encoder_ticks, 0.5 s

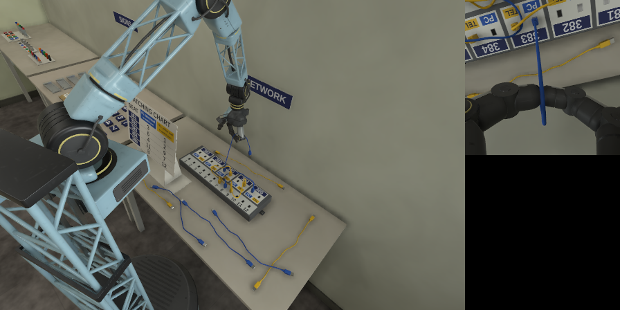R joints 29 49 13 106 -22 28 -54, 669 -209 242, 0 0 -100, 60 80 0, 0, tips 0 -13 158, 30 105 172, 0 6 161, -30 102 173. Torso joints 772. Base. Camera -250 -558 1050, 68 26 -69, 41 -91 6
2377,2605,2195,3250,1800,2361,1434,0,0,-13,158,30,105,172,0,6,161,-30,102,173,772,0,0,2048

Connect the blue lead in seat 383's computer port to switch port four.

2382,2584,2292,3255,1702,2414,1213,0,0,-9,156,30,100,174,0,0,157,-30,101,173,773,0,0,2048
